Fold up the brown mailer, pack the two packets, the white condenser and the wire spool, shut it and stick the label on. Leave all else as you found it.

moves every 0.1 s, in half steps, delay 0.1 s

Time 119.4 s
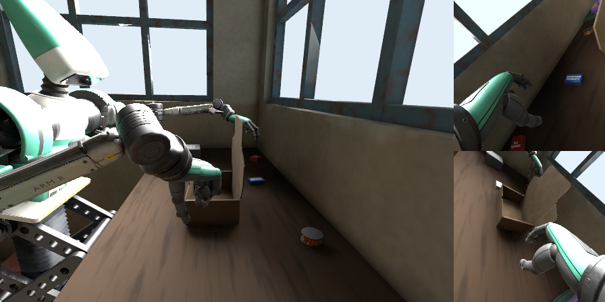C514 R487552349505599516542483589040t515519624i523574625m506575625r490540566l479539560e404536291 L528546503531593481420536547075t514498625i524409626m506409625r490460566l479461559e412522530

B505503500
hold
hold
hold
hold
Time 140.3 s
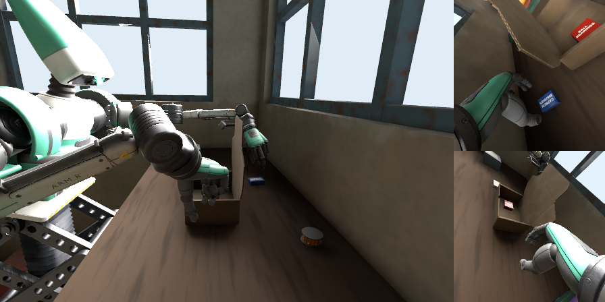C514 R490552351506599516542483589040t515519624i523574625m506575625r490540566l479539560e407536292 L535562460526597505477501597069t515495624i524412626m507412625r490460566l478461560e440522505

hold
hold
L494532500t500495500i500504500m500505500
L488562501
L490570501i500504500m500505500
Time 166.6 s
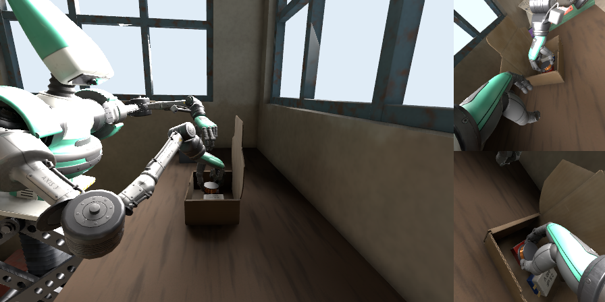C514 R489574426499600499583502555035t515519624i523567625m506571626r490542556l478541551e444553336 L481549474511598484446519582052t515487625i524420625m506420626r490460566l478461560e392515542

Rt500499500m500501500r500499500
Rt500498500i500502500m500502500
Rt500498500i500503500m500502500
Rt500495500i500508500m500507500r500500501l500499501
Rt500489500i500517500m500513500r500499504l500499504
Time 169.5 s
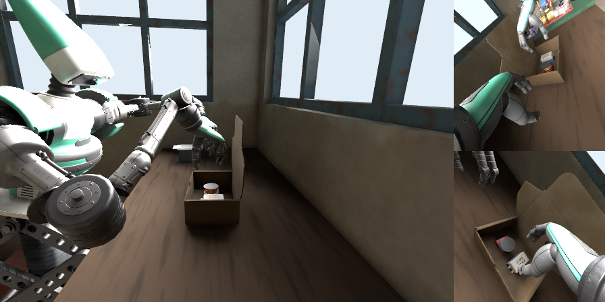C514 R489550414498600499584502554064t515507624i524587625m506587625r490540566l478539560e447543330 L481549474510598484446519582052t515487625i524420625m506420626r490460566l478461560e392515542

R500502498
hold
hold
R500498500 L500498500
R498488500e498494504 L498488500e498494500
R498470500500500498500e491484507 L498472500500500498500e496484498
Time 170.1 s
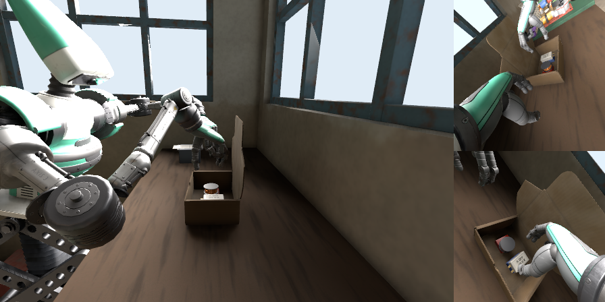C514 R489550414498600499584502554064t515507624i524587625m506587625r490540566l478539560e446543330 L481549474511598484446519582052t515487625i524420625m506420626r490460566l478461560e392515542

R496454500e485468511 L496456500e496472496
R496446500e483458513 L496444500e498464494
R498442498e485454513 L498442500e500462494
R500450500e485456509 L500452500e500462494
R502458500e485458507 L500458498e498464494
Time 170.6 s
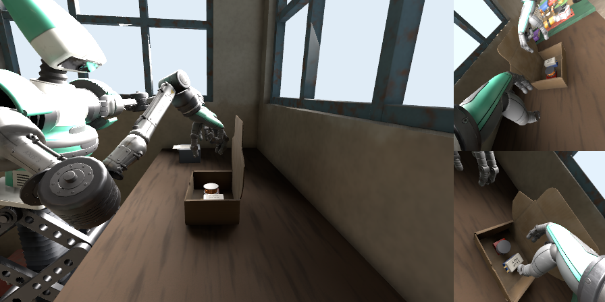C514 R488538414499600500584501554064t515507624i524587625m506587625r490540566l478539560e444535333 L481537474512598484447520582052t515487625i524420625m506420626r490460566l478461560e391508541

R502460500e484460505 L502460498e498464494
R500458500e485458507 L500458500e498464494
R498460500e485460507 L500460500e498466494
R500462500e485462509 L500460500e500470494
R502466500e485466509 L502466500e500472494
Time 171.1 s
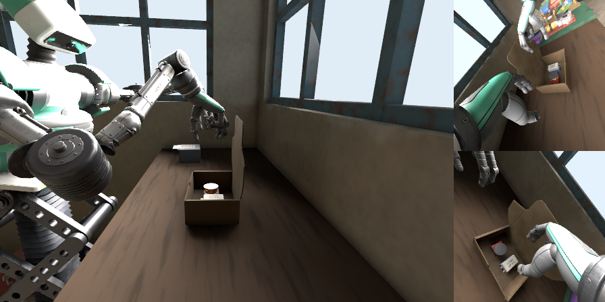C514 R488527414499600499584501554064t515507624i524587625m506587625r490540566l478539560e440524335 L481526474511598484447520582052t515487625i524420625m506420626r490460566l478461560e391499539

R502478500e483472507 L502478500e500476494
R500494500500500502500e490490505 L500494500500500502500e500492496
Re496502504 Le502504498
L500504500
hold
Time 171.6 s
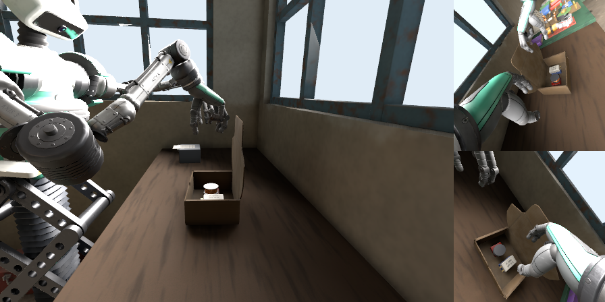C514 R488523414498600499584502554064t515507624i524587625m506587625r490540566l478539560e437519336 L481522474510598484447519582052t515487625i524420625m506420626r490460566l478461560e391495538

hold
B499500499
B492502495
B483505490
R496496500 B479506488
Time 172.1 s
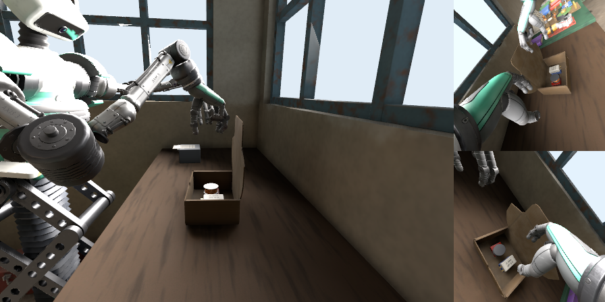C514 R488523413498600500584502554064t515507624i524587625m506587625r490540566l478539560e436519336 L481522474510598484447519583052t515487625i524420625m506420626r490460566l478461560e391495538

B487504492
hold
hold
hold
hold
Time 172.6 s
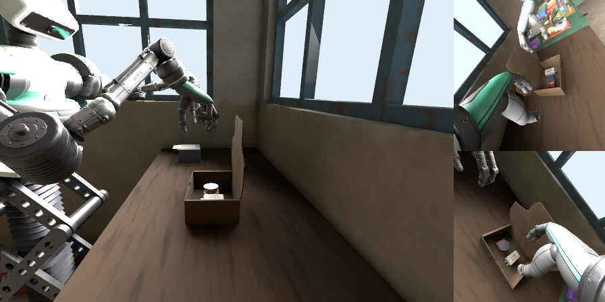C514 R481522412499600499585501552064t515507624i524587625m506587625r490540566l478539560e428519336 L475521472510598484449519584052t515487625i524420625m506420626r490460566l478461560e388495539

hold
hold
hold
hold
hold
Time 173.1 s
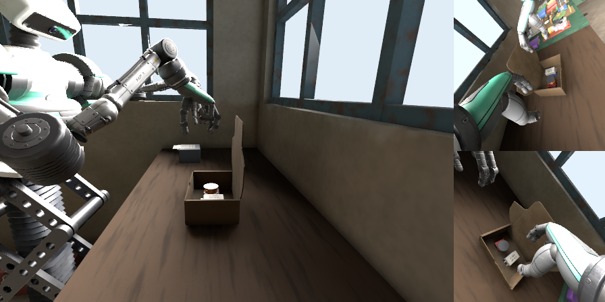C514 R482522411499600499585502552064t515507624i524587625m506587625r490540566l478539560e428519336 L476521472510598484449519584052t515487625i524420625m506420626r490460566l478461560e388495538

hold
R512492471518512501500t500505500i500495500m500495500 L504496498479502489500t500495500i500505500m501506500
R525486443538524502500t500511500i500489500m500489500 L510494495459504478500t500489500i500511500m501511500
R532488428548530502500t500512500i500488500m500488500 L516496495449504473500t500488500i500512500m500512500
R532494428548530504500t500511500i500488500m500488500 L518496493449504473500t500497499i500501500m500502499
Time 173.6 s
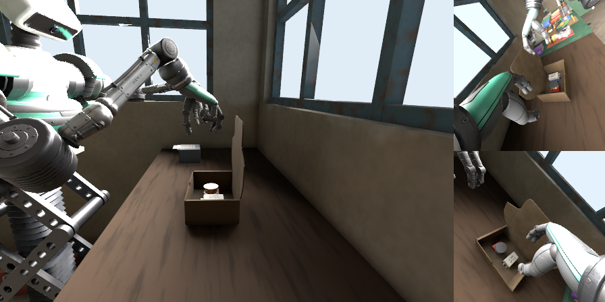C514 R485521407498599512589496545056t515511624i524582625m506582625r490540566l478539560e425522331 L478521471517594470452534581044t515483625i524424625m507425626r490460566l478461560e385496539

R532502428546530504500t500510500m500490500 L520498495449502475500t500493498i500503499m500504498r500499499l501500499
R532508430546530504500i500495500m500495500 L520498495449498475500t499497500i500502500m500502500r500500501l501500500
R532516432546530502500t500502500i500496500m500496500 L518498493449488477500t500498500i500503500m500503500r500499500
R532522432546530502500t500499500i500499500m501500500 L519498489449482481500t500496500i500504500m500503500r500500498l500500499
R530530431546532502500t500504499i500497499m500497499r500500499l501500499 L519500487449480485500t500501500i500500501m500501500r499500500l500500501
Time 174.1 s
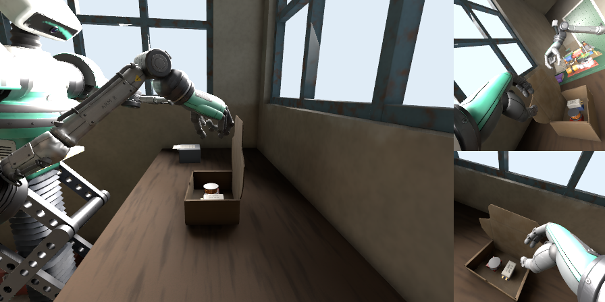C514 R493521390504585552598487515029t515525624i524569625m506569625r490540566l478539560e410532321 L483519469536566434464575556027t515474624i524432625m506432625r490460566l479461559e380505539

R530536431548532504500t500502500i500499500m500499500r500500501l501500500 L521500485449478487500t500496499i500502499m500502499r500500499l500500499
R529542433548530504500t500503500i500498500r500499500 L521500485450472495500t500501500i500499500m500499500r500500501l500500501
R529548437546530502500t500506499i499496500m500497500r500500498l500500498 L521498483454466506500t500501501r500500501
R529554451540528502500t499500500i499500500m500500501r500500499l499500500 L521496479455464512500t500502501m500499501
R526554467534524502500t500499500i500501500r500500501l500500501 L521494479457464514500
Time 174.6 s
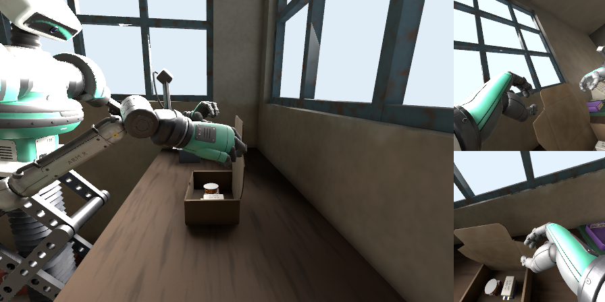C514 R502530373520557580598491482024t515528624i524566625m506567625r490540566l479539559e394543321 L489518465556532423462592510025t515473624i524433625m506433625r490460565l479461559e376525532

R517534485520514501500m500502500l500500501 L521492479463468524500
Rr500500501 L523490479470472535500
R502498500 L523488479474474541500
L523488479476478545500
L525486479479488549500
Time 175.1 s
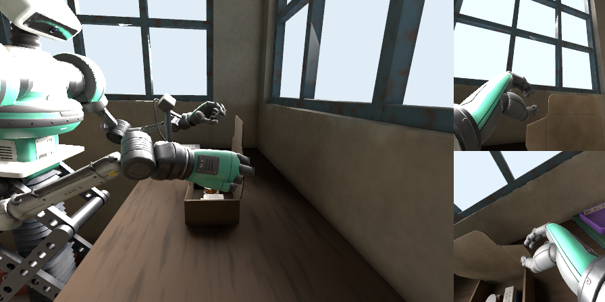C514 R506536369529544585595495470026t515527624i524567625m506568625r490540566l478539560e390547325 L496516460569525432443577470026t515474624i524432625m506433625r490460566l479461560e373545514

L527486479485498551500
L529488483487506553500
L529488485489510554500
L529488487491518552500
L529488487494528548500
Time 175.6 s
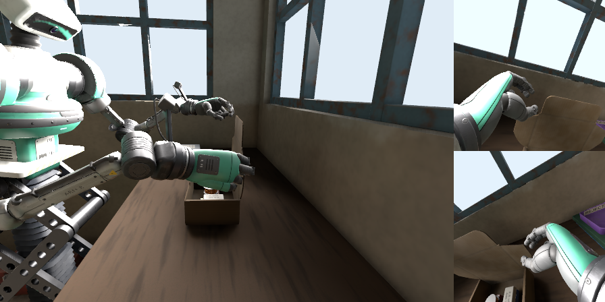C514 R506536369528544585595495471026t515527624i524567625m506568625r490540566l478539560e390547325 L502513454554544428417538461026t515474624i524432625m506433625r490460566l479461560e387541513

L533488488492536542500
L535490486492540538500
L529498477492538532500
L520504471493530526500
L509506478495518516500
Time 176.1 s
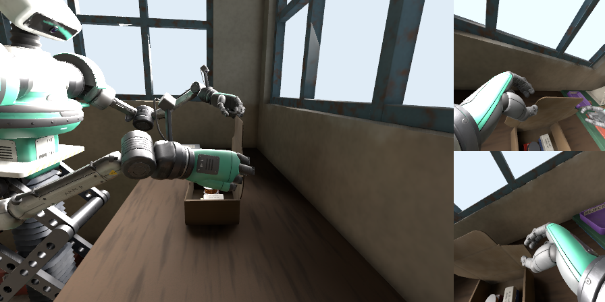C514 R506536369529544585595495471026t515527624i524567625m506568625r490540566l478539560e390547325 L508511450512551415401502488026t515474624i524432625m506433625r490460566l479461560e406526514

hold
hold
L498498502
hold
hold
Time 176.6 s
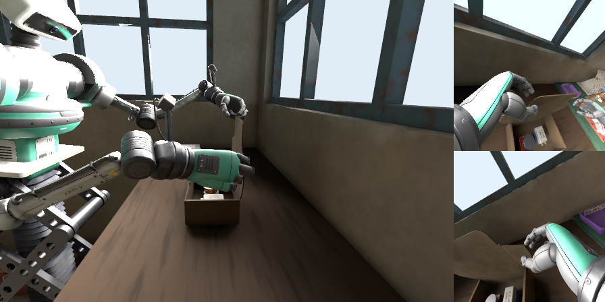C514 R506536369528544585595495471026t515527624i524567625m506568625r490540566l478539560e390547325 L509512447501549413400495496026t515474624i524432625m506433625r490460566l479461560e410524511

L503510482500500504500t500494500i500505500m500505500
L504518468500500506500
L502522460i500505500m500506500
L502518466500500502500t500495500i500505500m500506500
L499512476t500496500i500505500m500506500
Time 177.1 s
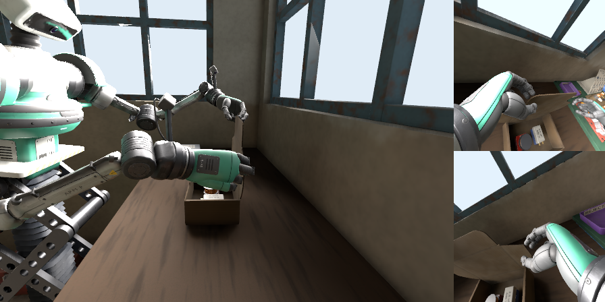C514 R506536369528544585595495471026t515527624i524567625m506568625r490540566l478539560e390547325 L510515442500549413400493496016t515469624i524437625m506438626r490460566l479461560e411525509

L499506488t500496500i500505500m500506500
Lt500495500i500505500m500506500
L498500498500500496500t500495500i500505500m500506500
L490500499501500476500t500495500i500505500m500505500
L480502499502498452500t500500499i500506500m500501499
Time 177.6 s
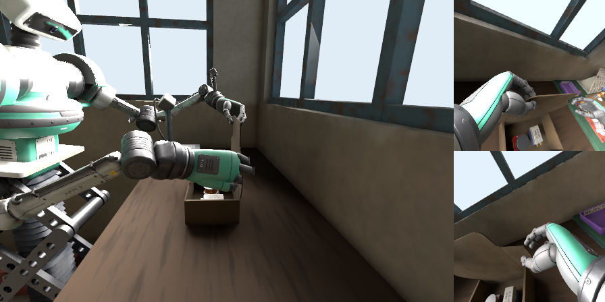C514 R506536369528544585595495471026t515527624i524567625m506568625r490540566l478539560e390547325 L510517438500549413400493496003t515463625i524444626m507446626r490460566l479461560e412526507

L474506499505498440500t501489496i499505498m499506496r500500499l500500499
L472508499505500438500t502477490i497509495m499511493r500500497l501500497
L474510499503500438500t503469485i496513492m498514492
L476514499503500438500t502471486i496515492r500500497
R500500500 L480516499503498440500i496517492r500500497l501500497
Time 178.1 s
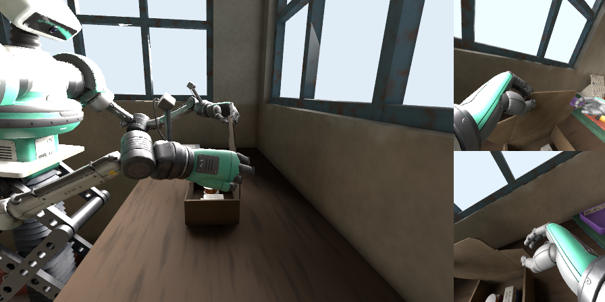C514 R506536369528544585595495471026t515527624i524567625m506568625r490540566l478539560e390547325 L505518438524546415409541496000t517459624i523445626m508449624r490460564l479461557e398537510

L484520497503498444500t500474487e458556454
L488524497503498446500i498519492r500500497e461572412
L488528499503498446500t498476488i500520491r500499497l500500498e464574382
L490532497505498446500e472558378
L492536496505498442500t493477488m497511494r500499497l500499498e487534399
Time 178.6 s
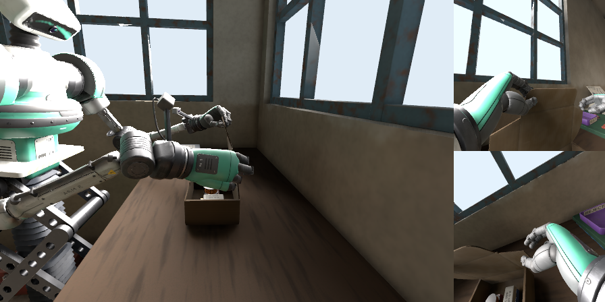C514 R506536369528544585595495471026t515527624i524567625m506568625r490540566l478539560e390547325 L501520438545530416441580497000t522457623i525442626m508450624r490460560l479461554e388551496

L494542498503498438500t493479490i501522490e502516430
L500546500501496436500t497478489i503518493m499512493r500499498e517504439
L508546502501496438500l500499499e535494442
L510544499503496438500e553480453
L510546499503496438500e568468471
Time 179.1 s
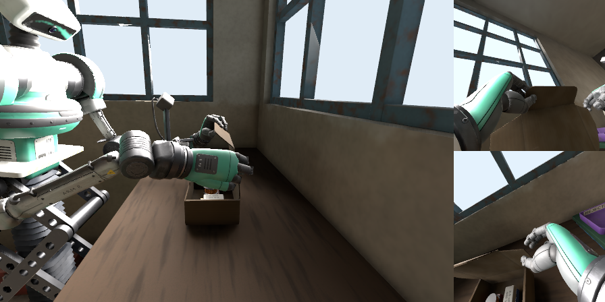C514 R506536369529544585595495471026t515527624i524567625m506568625r490540566l478539560e390547325 L499525438557503418492600498000t524451621i520440626m503448625r490459557l479460552e390555477

L512544499503498440500t495482490m502517490r499499499l500499499
L512538501503498450500
L508524498501498472500
Lm499520488r500499500
hold
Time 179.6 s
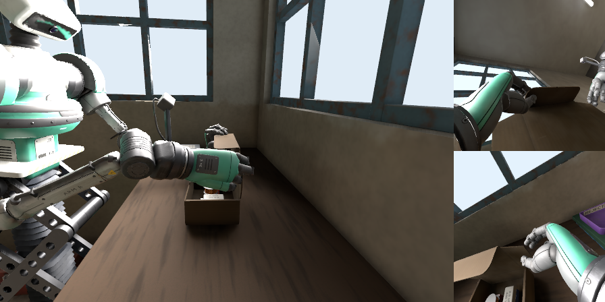C514 R506536369529544585595495471026t515527624i524567625m506568625r490540566l478539560e390547325 L501531438555477420539592500000t523452621i521441626m506445627r490458556l478458551e407545473

hold
Lt497488494i500512496m499513493
L502512500t499498499i500502499m499502499
Lt500501500i499499500m499499500
Lt499501500i499498500m499499500
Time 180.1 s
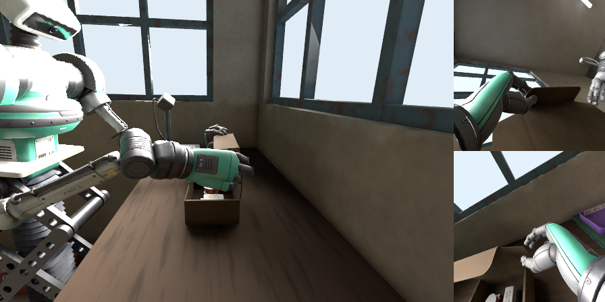C514 R506536369528544585595495471026t515527624i524567625m506568625r490540566l478539560e390547325 L500531439555477420539592500000t524453621i522441627m508444627r490457556l478458551e407544473

L502506498t499502500m500500499
Lt499503500i499499499m500500499
Lt497510502i500496499m499494498r500502502l500501502
Lt495516503i501493498m499490498r500501504l500501503
Lt494515503i503494498m500491497l501503504
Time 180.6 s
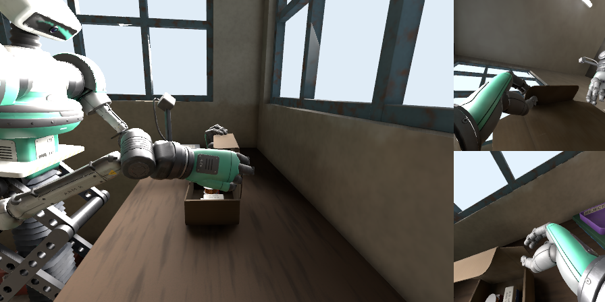C514 R506536369528544585595495471026t515527624i524567625m506568625r490540566l478539560e390547325 L501532439555478419538592501006t523457622i520434627m506438627r490457556l478458551e407545473

Lt495511501m500494497r500501507l501501505
Lt496506500i502502498m500500499r500501505
Li502505499m500503501r500501504l500500503
L500500506i502506499r500500502
L499496524i501507499r500500502l500500502
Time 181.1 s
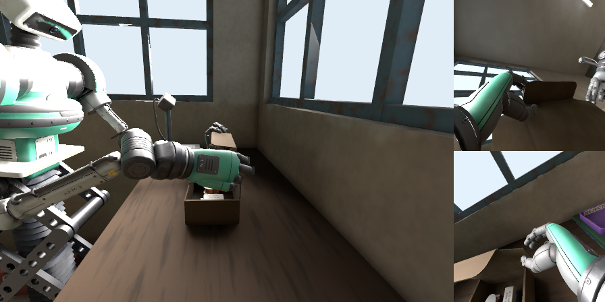C514 R506536369528544585595495471026t515527624i524567625m506568625r490540566l478539560e390547325 L501532438555478419538593501030t516473624i524425625m506430624r490459564l479460557e407545473

L496492544i500508499
L487488563500502500500i499508499l501500501
L481484567504506508500i499507500
L485478555513514527500i499505500
L494476538522522543500i499500501
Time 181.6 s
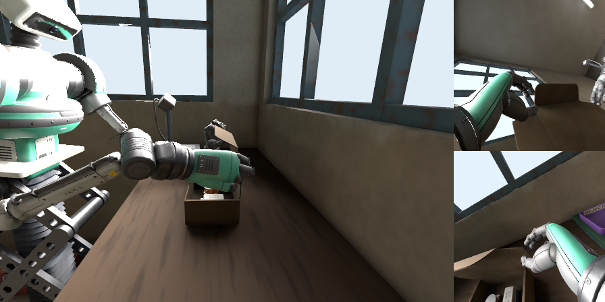C514 R506536369528544585595495471026t515527624i524567625m506568625r490540566l478539560e390547325 L498530449554480418536593501026t515473624i525433624m506433625r490459566l479461559e404546478

L501474522523526549500e485494565
L505478512523524551500i499498501
L505480510521520553500
L505482510521514555500
L506484508519508557500
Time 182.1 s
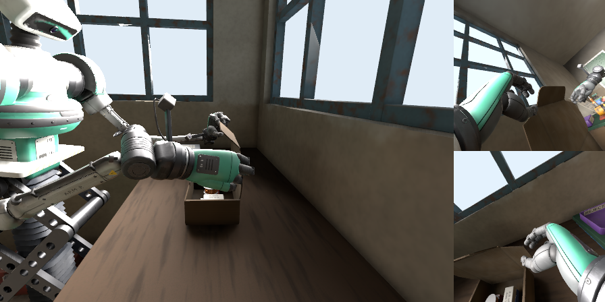C514 R506536369528544585595495471026t515527624i524567625m506568625r490540566l478539560e390547325 L498525455536518409495598518026t515473624i523433625m506433625r490459566l479461559e400545494

L506486508519504559500
L505488510517498559500e493468564
L505490510515494559500
L505494510513488559500
L505496510511482557500
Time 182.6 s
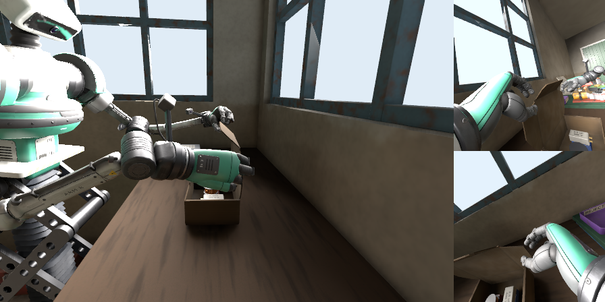C514 R506537369528544585595495471026t515527624i524567625m506568625r490540566l478539560e390547325 L499523457516547413448579533026t515473624i523433625m506433625r490459566l479461559e399537509

L503498510507476556500
L501502510505470554500
L503504512503464550500
L503510512500460546500e477450551
L501514512492456542500
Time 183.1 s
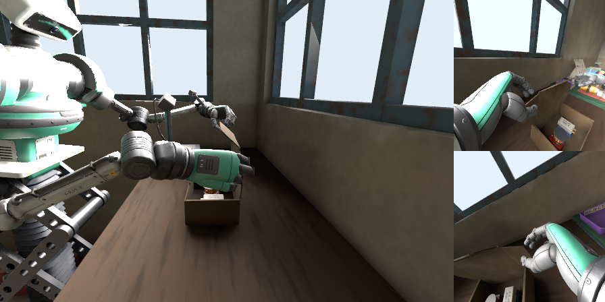C514 R506536369528544585595495471026t515527624i524567625m506568625r490540566l478539560e390547325 L500524460509559419411541520026t515473624i523433625m506433625r490459566l479461559e395527522

L501520514486452535500
L499526516478450529500
L501532512475450521500
L504538500473456515500
L506534494476466509500
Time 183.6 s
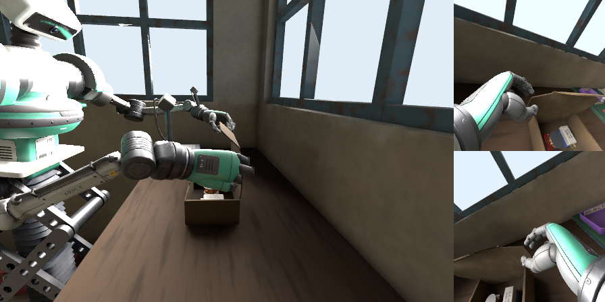C514 R506536369528544585595495471026t515527624i524567625m506568625r490540566l478539560e390547325 L501530464526552419404512477026t515473624i523433625m506433625r490459566l479461559e387519531

L506520496486482503500
hold
L502500500500498500500
hold
hold
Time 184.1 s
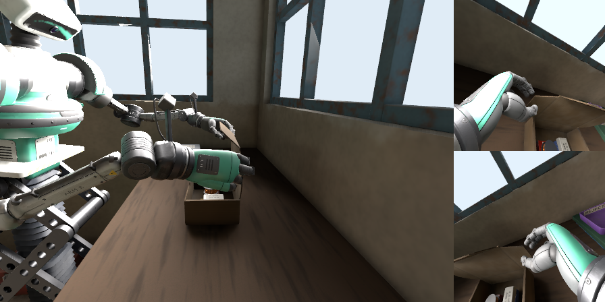C514 R506536369528544585595495471026t515527624i524567625m506568625r490540566l478539560e390547325 L503534463537544418408505461026t515474624i523433625m506433625r490459566l479461559e385526528

hold
R507506516502500502500t500504500i500496500m500496500 L509508484498498502500t500497500i500505500m500504500
R516514535502502504500 L518516469498498504500t500496500m500505500
R520518541502502506500t500504500i500495500m500495500 L520518463498498506500i500506500m500505500
R518516535502502506500t500504500i500495500m500495500 L518516469500496506500t500497500i500506500m500505500
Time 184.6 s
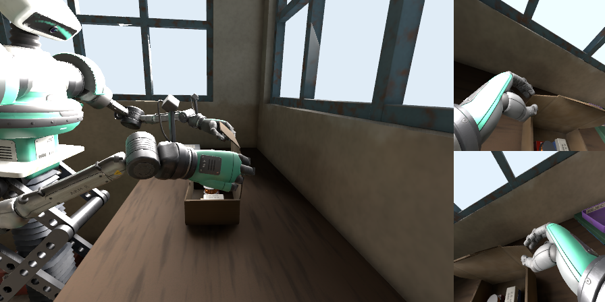C514 R508538372528544585595497470020t515529624i524564625m506565625r490540566l478539560e392548327 L504536460538543418408504460021t515472624i523436626m506435625r490459566l479461559e387529525

R510518539m500496501 L510518464t500497501i500506500
R507520528t500503500i499495500m500502500 L509516476t499497500i500506500m500498500
Rt500504500i499494500 Lt499496500i500506500
Ri499493500 L502502500t500495500i500506500
Rt500504500i498492499 Li500506499
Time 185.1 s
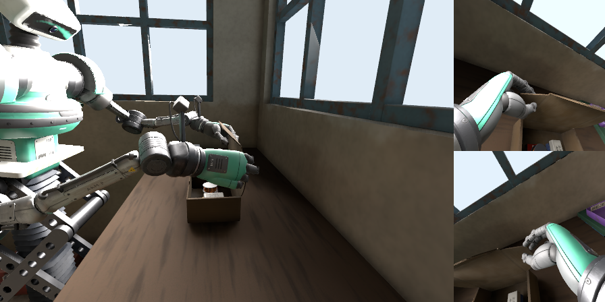C514 R511538377529543586595498468014t515534624i525562626m506565625r490540566l478539560e395548330 L507539455538544419409501458012t515467624i524444626m506437625r490459566l479461559e391532520

R498518508498500504500t500504500i498491499 L500500500t500495500
R491518512496512506500i498491499 L494502498502488502500t500497499m500502500
R483518513492526508500t499504500 L486502495506474504500t501492497i499504499m500505499r500500498l500500499
R479518517492532508500 L482500493508466504500t501487495i498507497m500507497r500500497l500500497
R477518519492534506500t500504500 L482500493506464502500t501488495i497509496m500506497
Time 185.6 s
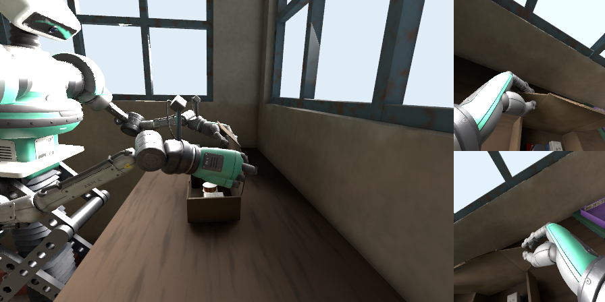C514 R509538377537545582591498460008t515539624i526558628m506567625r490540566l478539560e392550332 L505539454544546423413501451005t515462624i524448626m506437625r490459566l479461559e389536518

R479520519494534506500t500502499i497492497m500498499 L482502491504462500500t502488496i497510496m500505498r500500497e487546447
R477520521498534506500t501506498i496489497m500495499r500500498l501500499 L481502487502462500500r500500497l501499498
R475520523498536506500t501511495i496487495m500493498r500500497l501500497e469522562 L479502483502462500500l501499498
R475520525498536504500t501512495i495486495m500493498r500500497e469516550 L477504479500464500500i497510496r500500497l501499498
R476522529500534502500t501509496r500500497l501500497e474512545 L477504473500464498500l500500498
